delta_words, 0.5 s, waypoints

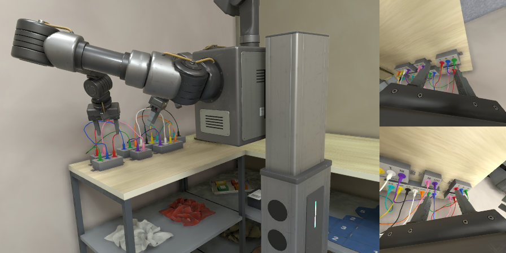R -185 200 1250, -48 87 9, -17 0 -99, 59. L -329 200 1080, -6 87 48, -99 0 -12, 59. Base. Camera 380, -1 18 98, 100 5 0

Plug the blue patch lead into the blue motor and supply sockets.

R right 64 up 16 near 12 tipnear 1 ccw 16 tipright 12 L left 7 up 16 near 48 tipnear 13 cw 16 B500500500
